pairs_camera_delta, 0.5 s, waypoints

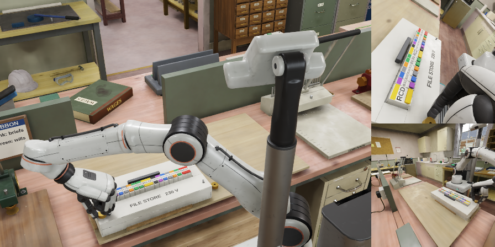R -263 276 1271, 2 84 54, 98 -12 15, 8, tips 17 45 176, 22 85 178, 9 64 89, -15 61 79, -31 59 73. Base. Camera 1009, -3 -84 -53

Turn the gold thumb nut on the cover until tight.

position x=+0 y=+0 z=-1 rotation rx=-0.1 ry=+6.7 rz=+4.2 grip=-8 thumb thumb_x=+11 thumb_y=+33 thumb_z=-12 index index_x=+5 index_y=-30 index_z=-13 middle middle_x=+0 middle_y=+0 middle_z=+0 ring ring_x=+0 ring_y=+0 ring_z=+0 little little_x=+1 little_y=+0 little_z=+0 | base forward=+0 left=+0 turn_left=+0.0
